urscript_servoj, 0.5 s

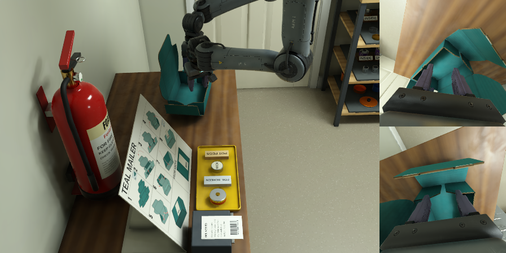R joints 5 8 -14 75 -50 -68 -29, 404 -138 78, 1 14 -99, -100 -1 -1, 61. L joints -8 4 -18 96 -42 -69 2, 354 50 133, 13 -27 -95, 86 52 -2, 46. Torso joints 761. Base. Camera 99 1301 1025, 18 -74 -65, -98 -18 -7
servoj([0.0921, 0.1369, -0.2456, 1.3103, -0.8747, -1.1906, -0.5026]) # right
rq_move(89) # right
servoj([-0.1405, 0.0762, -0.3182, 1.6737, -0.7309, -1.2108, 0.0299]) # left
rq_move(129) # left
set_torso([0.761])
set_base([0.000, 0.000, 0.0000])

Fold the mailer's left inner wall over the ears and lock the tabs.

servoj([0.1026, 0.1354, -0.2540, 1.2757, -0.8594, -1.1803, -0.5092]) # right
rq_move(88) # right
servoj([-0.1172, -0.2133, 0.3736, 1.6692, -1.0412, -1.2822, 0.2916]) # left
set_base([0.000, 0.000, 0.0001])
